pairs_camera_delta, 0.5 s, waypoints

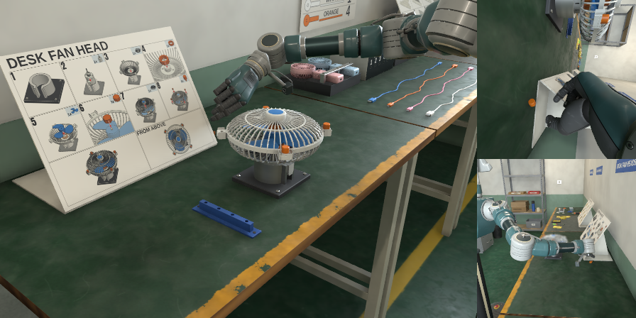R -56 -112 1198, -78 57 27, -1 43 -90, 16, tips 15 25 124, 15 68 126, 6 44 74, -10 40 66, -21 39 60. Base. Camera 478, 2 -90 -43

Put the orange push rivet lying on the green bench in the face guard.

position x=-4 y=+44 z=+18 rotation rx=+0.0 ry=-1.3 rz=-0.2 grip=-1 thumb thumb_x=+0 thumb_y=+0 thumb_z=+0 index index_x=+0 index_y=+0 index_z=+0 middle middle_x=+0 middle_y=+0 middle_z=+0 ring ring_x=+0 ring_y=+0 ring_z=+1 little little_x=+0 little_y=+0 little_z=+0 | base forward=+0 left=+0 turn_left=+0.0
